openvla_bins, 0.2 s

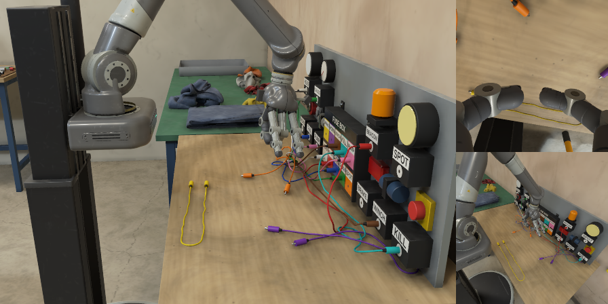R 121 -21 1328, -14 96 25, 30 28 -91, 16, tips 0 -21 158, 30 125 157, 0 18 160, -30 123 158. Base. Camera 573, -1 -95 -32

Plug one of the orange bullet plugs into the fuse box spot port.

139 134 147 121 83 122 27 128 128 128 128 128 128 128 128 128 128 128 128 128 128 128
